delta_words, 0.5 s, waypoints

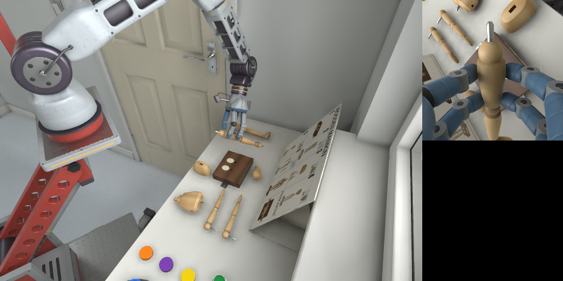R 34 641 728, -22 79 -58, -33 50 80, 23, tips 18 -20 147, 18 19 147, -18 15 146, -18 -17 146. Base. Camera 774, -4 67 74, 100 7 0

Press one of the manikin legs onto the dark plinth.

R left 5 up 48 near 50 tipnear 12 ccw 16 tipleft 37 close 15t500516494i500476490m500478490r500520491 B500500500
